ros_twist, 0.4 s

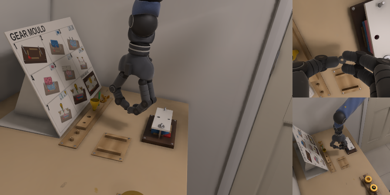R 837 -291 885, 1 0 -100, -100 -3 -1, 5, tips 0 -16 160, 15 11 161, -15 12 161. Base. Camera 438 355 1243, 44 -81 -38, -84 -52 16

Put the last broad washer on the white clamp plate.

twist: {linear: {x: -0.114, y: -0.205, z: 0.035}, angular: {x: 0.02, y: -0.01, z: 0.67}}
gripper: {position: 0.000}
thumb: {thumb_x: 0.000, thumb_y: 0.000, thumb_z: 0.000}
index: {index_x: 0.000, index_y: 0.000, index_z: 0.000}
middle: {middle_x: 0.000, middle_y: 0.000, middle_z: 0.000}
cmd_vel: {linear: {x: 0.000, y: 0.000}, angular: {z: 0.000}}
